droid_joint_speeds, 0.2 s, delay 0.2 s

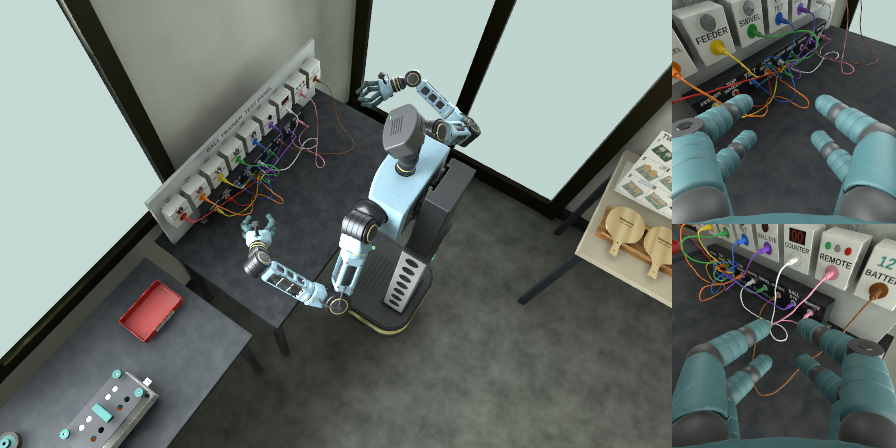R joints -35 45 49 127 106 -63 47, 418 -337 254, 68 61 -41, 67 -75 0, 21, tips 19 -19 131, 19 19 131, -19 19 131, -19 -20 131. L joints -17 38 48 118 104 -86 41, 405 358 255, 58 -69 -43, -77 -64 0, 52, tips 19 34 131, 19 -34 131, -19 -34 131, -19 34 131. Torso joints 663. Base. Camera -211 853 1731, 23 -39 -89, -83 -56 3

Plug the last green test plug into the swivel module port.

done
